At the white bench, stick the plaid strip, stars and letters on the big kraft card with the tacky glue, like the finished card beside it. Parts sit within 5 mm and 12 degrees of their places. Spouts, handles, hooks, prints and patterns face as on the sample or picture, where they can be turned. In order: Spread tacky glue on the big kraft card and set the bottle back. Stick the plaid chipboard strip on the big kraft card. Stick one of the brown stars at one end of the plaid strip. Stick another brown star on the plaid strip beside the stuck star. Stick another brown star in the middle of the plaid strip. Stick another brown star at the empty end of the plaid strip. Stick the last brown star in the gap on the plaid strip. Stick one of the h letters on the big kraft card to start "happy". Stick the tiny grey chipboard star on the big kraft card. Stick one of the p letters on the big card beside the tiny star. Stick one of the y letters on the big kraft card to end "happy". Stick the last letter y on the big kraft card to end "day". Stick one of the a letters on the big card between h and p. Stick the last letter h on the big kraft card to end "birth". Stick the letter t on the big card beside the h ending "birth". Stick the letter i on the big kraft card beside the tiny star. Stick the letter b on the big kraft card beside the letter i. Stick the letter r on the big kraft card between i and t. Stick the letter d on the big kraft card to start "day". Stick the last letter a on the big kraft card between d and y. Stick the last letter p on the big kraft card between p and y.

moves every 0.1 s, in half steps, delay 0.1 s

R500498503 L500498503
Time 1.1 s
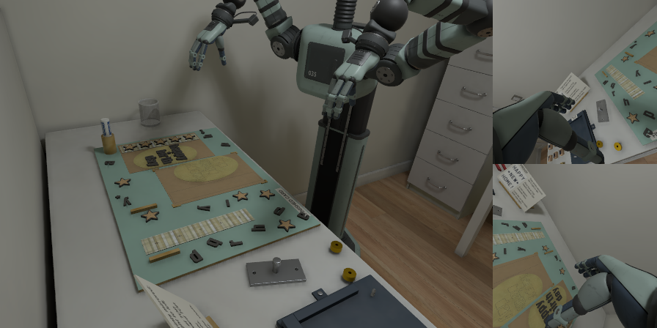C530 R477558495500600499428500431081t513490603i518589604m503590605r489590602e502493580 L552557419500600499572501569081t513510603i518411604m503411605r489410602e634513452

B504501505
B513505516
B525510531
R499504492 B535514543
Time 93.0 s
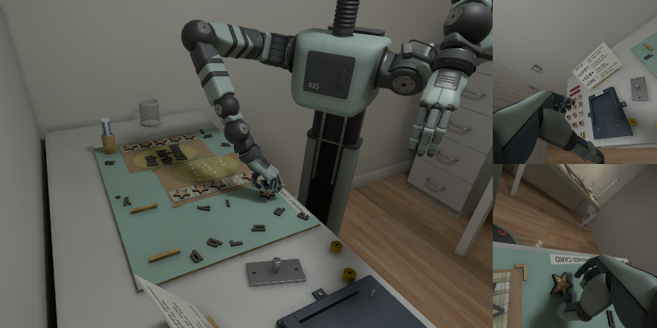C530 R521639452500600499591500459020t513517591i514562592m505537562r492534555e468541500 L578557384500600499553501585081t513510603i518411604m503411605r489410602e650513436

R500522503
R499516502498500499500
R500510503
hold
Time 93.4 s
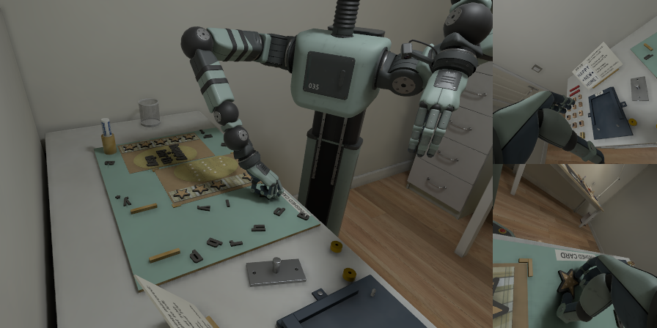C530 R521642452500600499591499459020t514516591i514562591m505537562r492534555e467545500 L578557384500600499553501585081t513510603i518411604m503411605r489410602e650513436

Ri500501500
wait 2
R499502504t500504500i500497501
Rt500505500i500496501
Ri501495501
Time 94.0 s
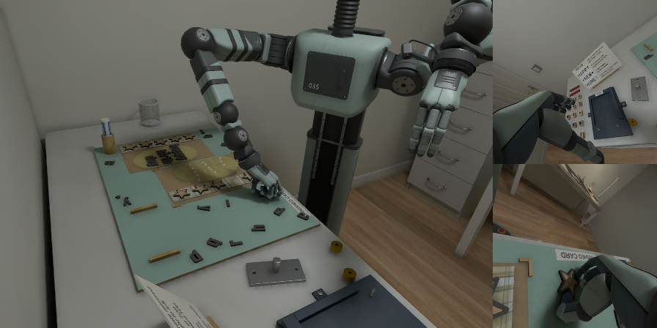C530 R521642452500600499591499459017t514519591i514560591m505537562r492534555e467545500 L578557384500600499553501585081t513510603i518411604m503411605r489410602e650513436

Ri501495500
Rt501502500i501495500
Ri500495500
Rt500499499i500499499
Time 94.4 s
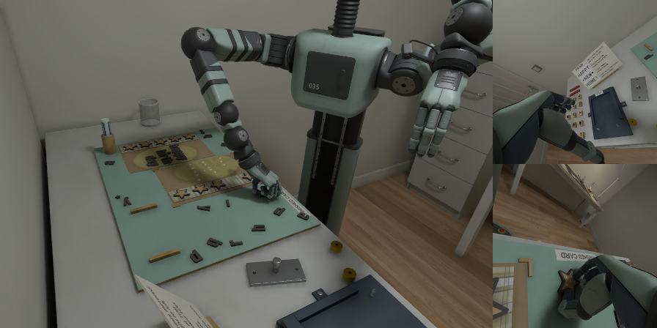C530 R521642452500600499591499459013t514521591i515556591m505537562r492534555e467545500 L578557384500600499553501585081t513510603i518411604m503411605r489410602e650513436

Rt500502499i500497499m500500498r500500498
Rt500505498i501495498m500500497
Rr500500497
R500498503t500506498i501493498m500500497
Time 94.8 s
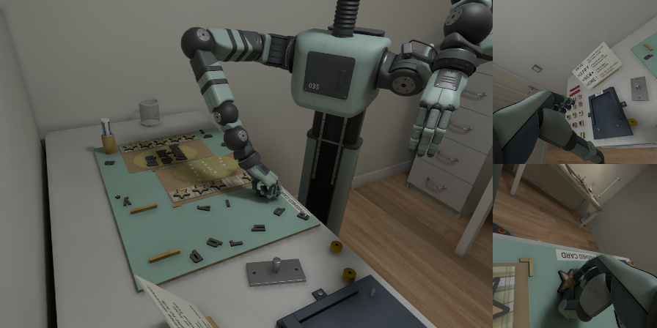C530 R521643452500600499591499459012t514521590i515556591m505537560r492534553e467545500 L578557384500600499553501585081t513510603i518411604m503411605r489410602e650513436

R500492503r500500498
R500484503t500505498i501494498m500500497r500500498
R500476503t500503499i501496499r500500498
R500474503t500502499m500500497r500500498
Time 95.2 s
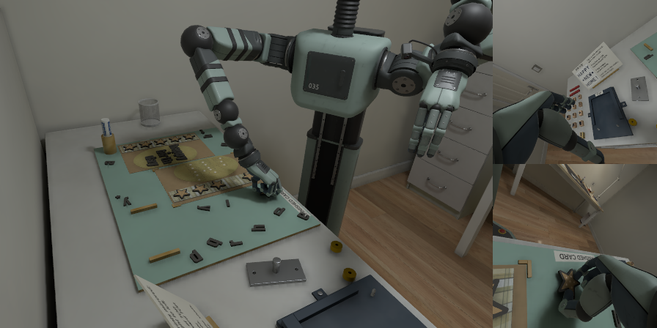C530 R521640452500600499591499459012t514522591i515556592m505537557r492534551e467543501 L578557384500600499553501585081t513510603i518411604m503411605r489410602e650513436

R499480502m500500499r500501499
R499488502
hold
hold
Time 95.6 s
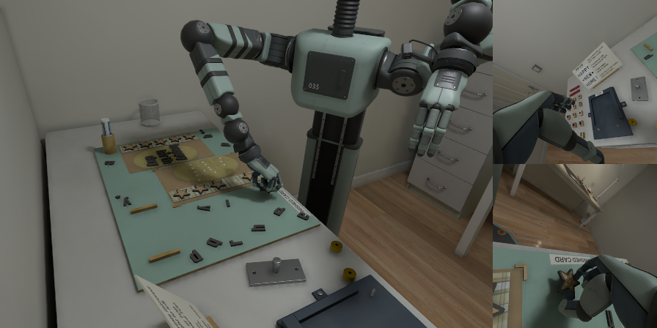C530 R520637452500600499591499459012t514521591i515556592m505537555r492535550e467541502 L578557384500600499553501585081t513510603i518411604m503411605r489410602e650513436

hold
R486498512
R467496523500502500500
R446496534500504500500
R432498544500504500500
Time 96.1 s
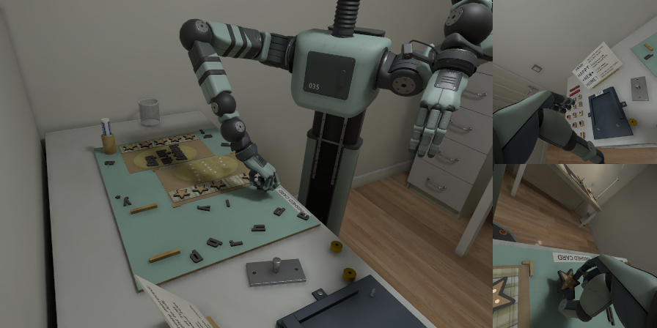C530 R517637454500600499591499459012t514521591i515556592m505537555r492535550e465540505 L578557384500600499553501585081t513510603i518411604m503411605r489410602e650513436

R425498549500506500500
R425498549e473500565
R441502538500504500500
R461506525
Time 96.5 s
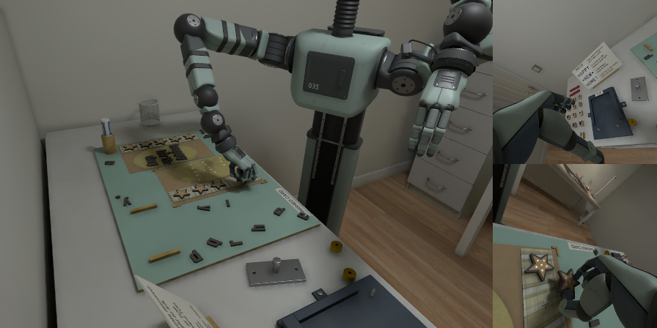C530 R500636465500600499589499455012t514521591i515556592m505537555r492535550e458539521 L578557384500600499553501585081t513510603i518411604m503411605r489410602e650513436

R479514514
R491518506
R498518503
R500514503
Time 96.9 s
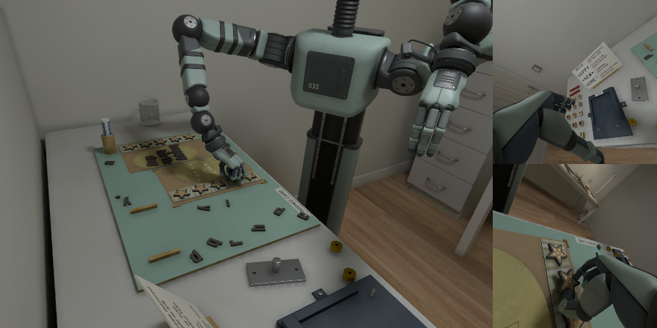C530 R495640467500600499589499454012t514521591i515556592m505537555r492535550e457541522 L578557384500600499553501585081t513510603i518411604m503411605r489410602e650513436

hold
R502500501
hold
hold
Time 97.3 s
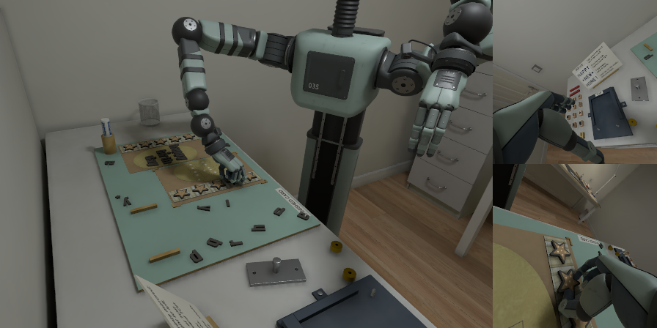C530 R495641467500600499589499454012t514521591i515556592m505537555r492535550e457541522 L578557384500600499553501585081t513510603i518411604m503411605r489410602e650513436

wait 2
Rt500501499i500498499
Rt501500500i500499500
Rt500499500i500501500
hold
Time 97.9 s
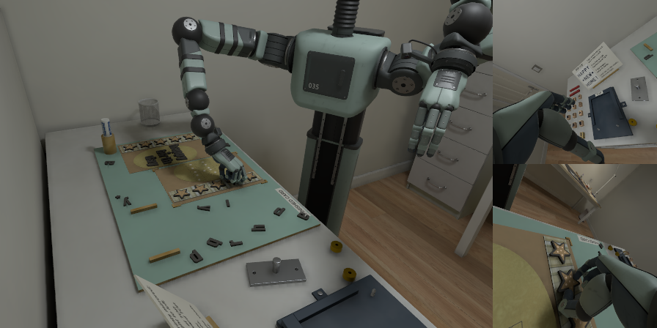C530 R495641467500600499589499454013t515521591i515556592m505537555r492535550e457541521 L578557384500600499553501585081t513510603i518411604m503411605r489410602e650513436

Rt499498500i500502500
hold
Rt499496500i499504500
Rt500498500m500500503r500499503
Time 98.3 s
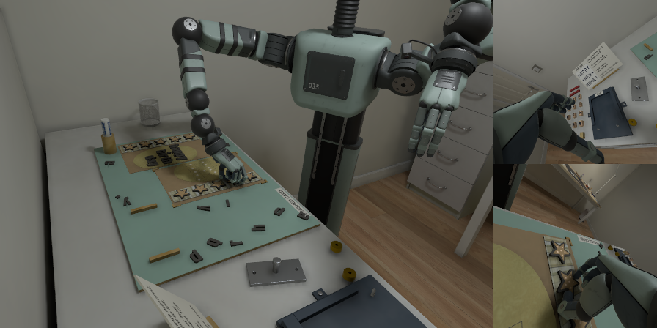C530 R495641467500600499589499454016t514519591i515558592m505537555r492535550e457541521 L578557384500600499553501585081t513510603i518411604m503411605r489410602e650513436

Rm500500505r500499504
Rm500500505r500499504
R502494501m500500504r500500503
R502482501500502500500
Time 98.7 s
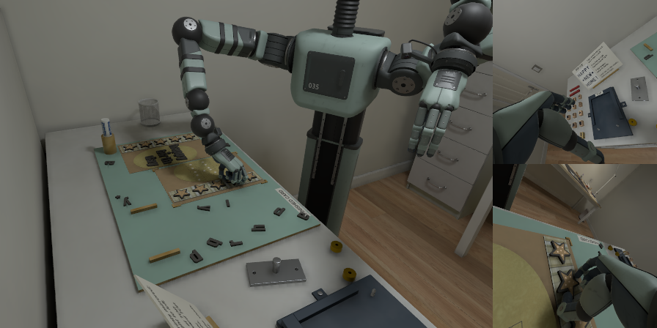C530 R495641467500600499589499454019t514517591i514561592m505537561r492534554e457541522 L578557384500600499553501585081t513510603i518411604m503411605r489410602e650513436

R506478489500508500500
R513482470500520500500
R522488444500532500500
R529494422500544500500
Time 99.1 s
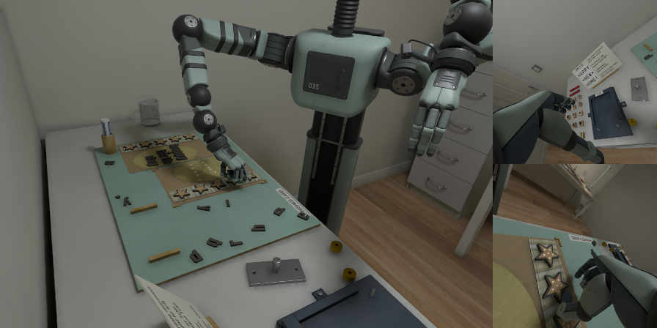C530 R498637460500600499582499442019t514518591i514561592m505537562r492534555e458540520 L578557384500600499553501585081t513510603i518411604m503411605r489410602e650513436

R535498408500554500500
R538498403500558500500
R538498401500558500500e533522427
R537498402499558502500
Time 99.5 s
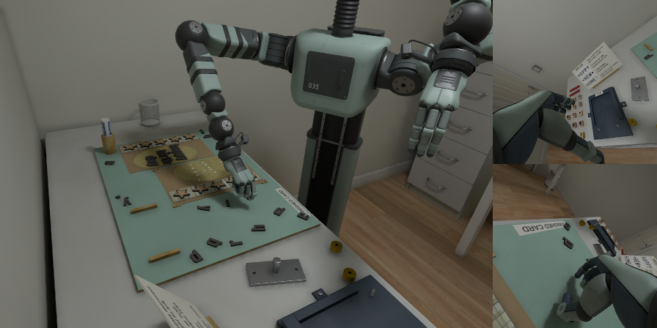C530 R505637439500600500551500414019t514518591i514561592m505537562r492534555e464543506 L578557384500600499553501585081t513510603i518411604m503411605r489410602e650513436

R535498411497554500500
R531496423498546499500
R523496440500538500500
R517498455499528502500
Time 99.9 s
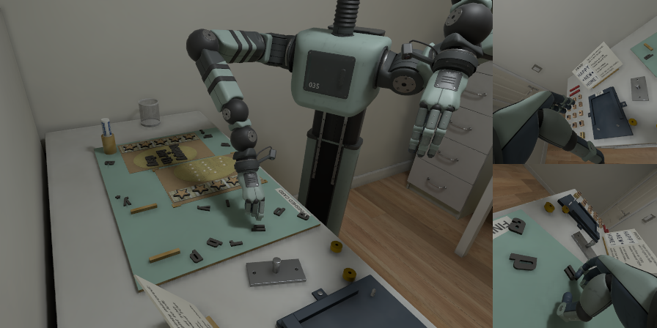C530 R512636422501600500520499402019t514518591i514561592m505537562r492534555e472545494 L578557384500600499553501585081t513510603i518411604m503411605r489410602e650513436

R513498470497520500500
R507498480500514500500
R503498490500508500500
hold
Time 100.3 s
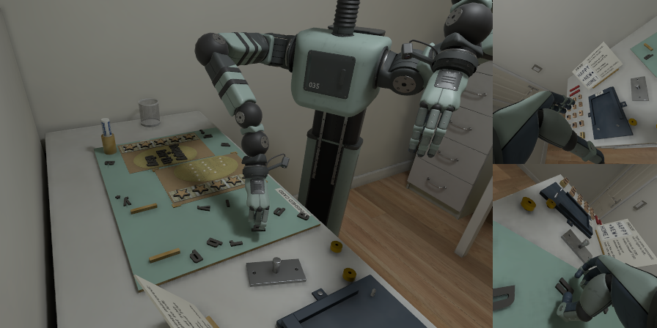C530 R514636415500600499506499400019t514518591i514561592m505537562r492534555e479546487 L578557384500600499553501585081t513510603i518411604m503411605r489410602e650512436

hold
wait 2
R499508504500498500500t500501500i500499500
R498520506500496500500
R499524504500496500500t500501500
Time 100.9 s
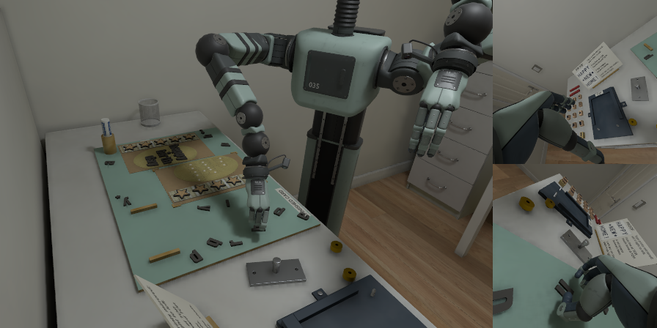C530 R514637416500600499506499400019t514518591i514561592m505537562r492534555e479547487 L578557384500600499553501585081t513510603i518411604m503411605r489410602e650512436

R498520503
R499514502
R500510503
R500506503
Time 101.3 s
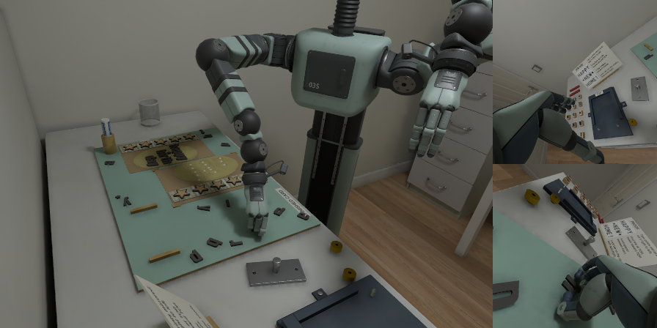C530 R514642416500600499508499400017t514518591i514560592m505537562r492534555e480550486 L578557384500600499553501585081t513510603i518411604m503411605r489410602e650512436

R499502504500498500500
hold
hold
Rt500501500i500498500
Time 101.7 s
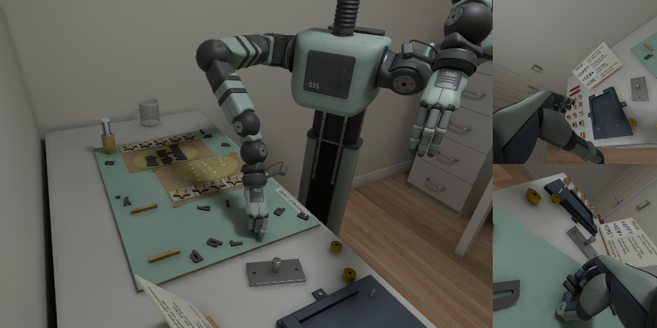C530 R514642416500600499509499400017t514519591i514560591m505537562r492534555e479550486 L578557384500600499553501585081t513510603i518411604m503411605r489410602e650513436

Rt500504500i500495500
Rt500504500
Rt500504499i500495500
Rt500503500i500495501
hold
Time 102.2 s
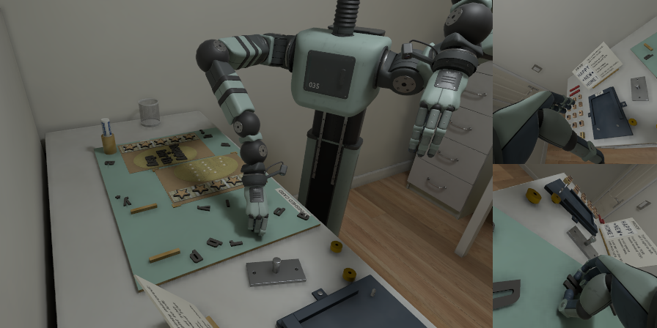C530 R514642416500600499509499400011t514523590i515555591m505537562r492534555e479550486 L578557384500600499553501585081t513510603i518411604m503411605r489410602e650512436

Rt501500500i500499500
Rt500500499i500498499
Rt500503498i501496498m500500498r500500498
Rt500505498i501495498m500500497
Rr500500497
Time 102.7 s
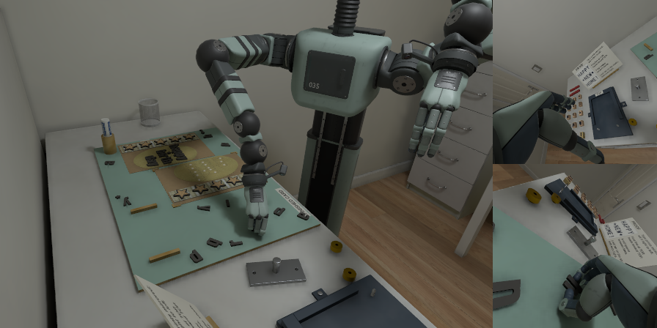C530 R514642416500600499509499400009t514523590i515553591m505537562r492534555e479550486 L578557384500600499553501585081t513510603i518411604m503411605r489410602e650512436

R500494503t501506498i501493498m500500497
R500486503r500500498
R499478502m500500497r500500498
R499474502r500500498
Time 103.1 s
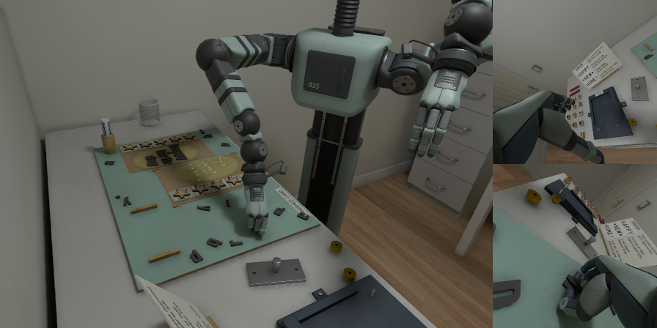C530 R514641416500600499509499400008t515524591i515552592m505537557r492534551e479549486 L578557384500600499553501585081t513510603i518411604m503411605r489410602e650512436

R500476503
R500482503t500506497m500500498r500500498e496496505
R499490502
hold
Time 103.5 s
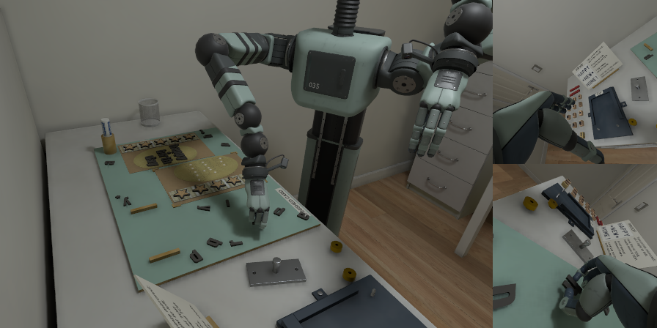C530 R514637416500600499509499400008t515524591i515553592m505537555r492534549e479547487 L578557384500600499553501585081t513510603i518411604m503411605r489410602e650513436

Rm500501498r500501499
hold
R498498506
R489498517500498500500r499501499
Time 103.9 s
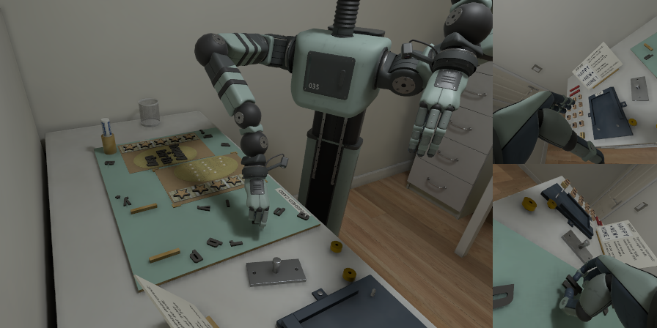C530 R514636416500600499509499400009t515524591i515553592m505538553r492535548e478547488 L578557384500600499553501585081t513510603i518411604m503411605r489410602e650513436

R478498529500494500500
R466498545500490500500
R455500559498486499500
R444500570498484499500
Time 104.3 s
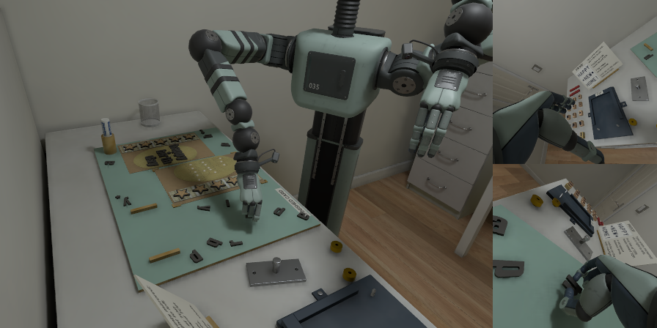C530 R507636425500600499516499401009t515524591i515553592m505538553r491536547e471545495 L578557384500600499553501585081t513510603i518411604m503411605r489410602e650513436

R438498578500482500500e445494579
R434498583500480500500e448496588
R436498584500480500500e456500587
R437498583501482498500
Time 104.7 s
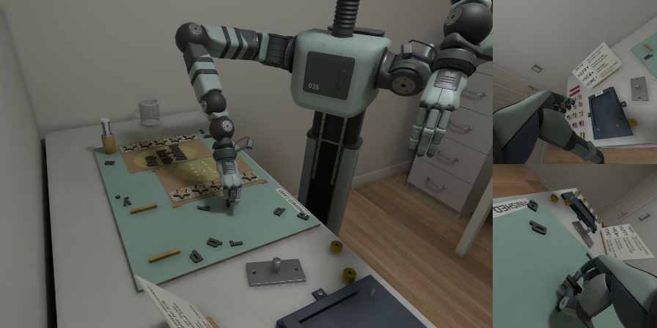C530 R493636442500600499530499405009t515524591i515553592m505538553r491536547e459543515 L578557384500600499553501585081t513510603i518411604m503411605r489410602e650513436

R435498582501482498500
R435498582500480500500
R438498578500480500500
R444498573502484501500
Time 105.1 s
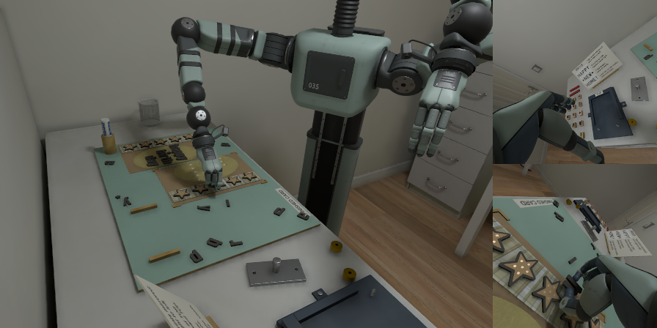C530 R479636460501600499544498410009t515524591i515553592m505538553r491536547e454543534 L578557384500600499553501585081t513510603i518411604m503411605r489410602e650513436

R453500562502486501500
R466504545500490500500e498510536
R479510527500494500500e498510519
R489516514e499510502
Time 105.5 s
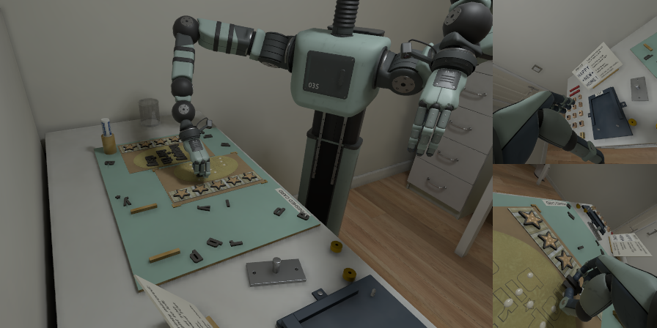C530 R471637469501600499550499413009t515524591i515553592m505538553r491536547e454543543 L578557384500600499553501585081t513510603i518411604m503411605r489410602e650513436

R496518505502498501500e498510493
R500514503e498508489
R502512501
hold
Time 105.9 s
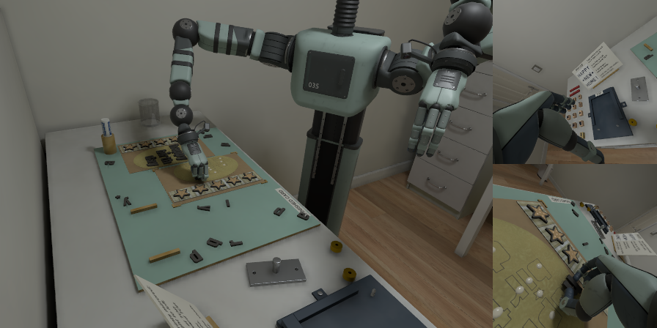C530 R470641471500600500551500414009t515524591i515553592m505538553r491536547e453545543 L578557384500600499553501585081t513510603i518411604m503411605r489410602e650513436

hold
R502498501
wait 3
R502498501
R503498500
hold
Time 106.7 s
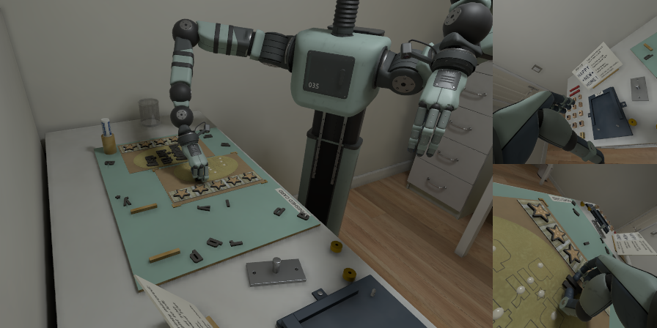C530 R470641470500600499551500414009t515524591i515553592m505538553r491536547e453545542 L578557384500600499553501585081t513510603i518411604m503411605r489410602e650513436

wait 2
Rt500503499i501496498
Rt501500500i500499500
Rt500499500i500501500
hold
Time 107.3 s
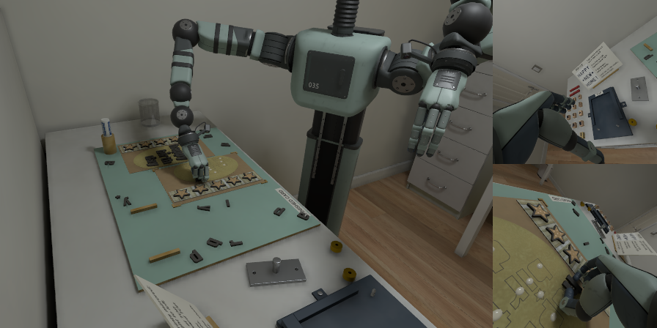C530 R470641470500600499551500414009t515524591i515553592m505538553r491536547e453545542 L578557384500600499553501585081t513510603i518411604m503411605r489410602e650513436

Rt500498500i500502500
Rt500498500
Rt499496500i499504500
Rt499498500i499504500m500499504r500499503
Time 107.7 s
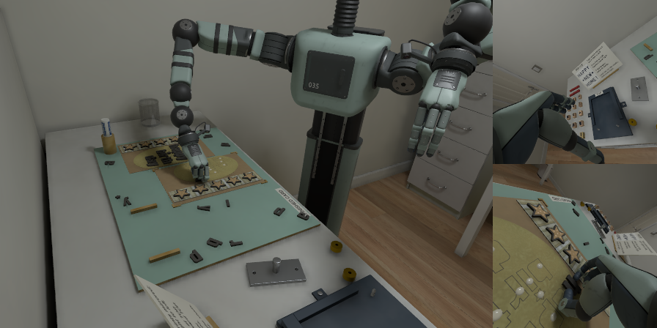C530 R470641470500600499551500414012t515521591i515555592m505538553r491536547e453545542 L578557384500600499553501585081t513510603i518411604m503411605r489410602e650513436

Rm500498506r500499504
Rm500499506r500500505
R500492503t500501500m500500505r501499505
R500482503m500501504
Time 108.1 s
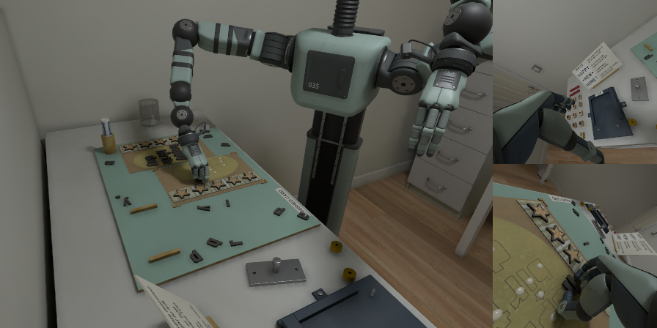C530 R470641470500600500551500414015t514520591i514558592m505536559r491535552e453545542 L578557384500600499553501585081t513510603i518411604m503411605r489410602e650513436

R492478497500508500500r500499503
R477482490500520500500
R459490484500534500500r500500501
R441494475500548500500
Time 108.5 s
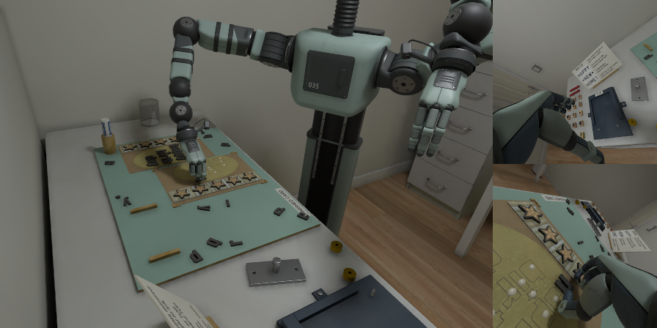C530 R466637469500600499542499409015t514520591i514559592m505537562r491534555e454544544 L578557384500600499553501585081t513510603i518411604m503411605r489410602e650513436

R432498471500556500500
R427498467499562502500
R425498466499564502500
R426498469500562500500
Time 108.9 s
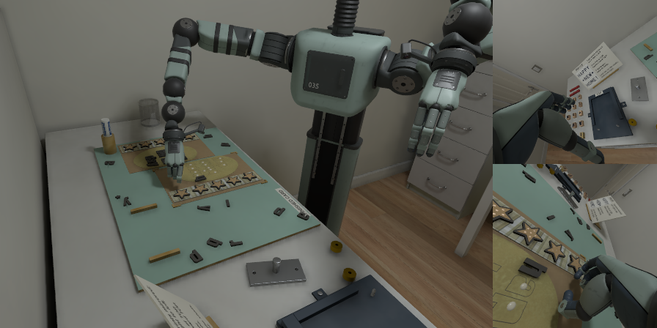C530 R451637462500600499499499400015t514521591i514559592m505537562r492534555e453545541 L578557384500600499553501585081t513510603i518411604m503411605r489410602e650513436

R424496467500562500500
R424498467502564501500e503510450
R425498466499564502500
R429498468499562502500
